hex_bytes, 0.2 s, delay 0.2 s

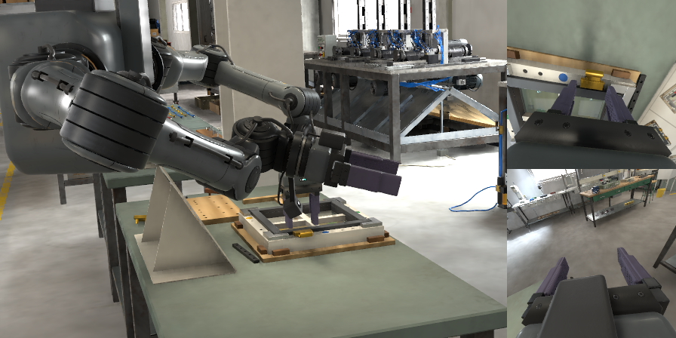R 188 245 1091, 96 26 -14, -15 0 -99, 94. L 88 493 1767, 0 100 1, -97 0 -25, 54. Base. Camera 575, -1 20 98, 100 6 0

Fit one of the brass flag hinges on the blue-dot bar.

80080080080080080000080B8057FF800800800D98800800800
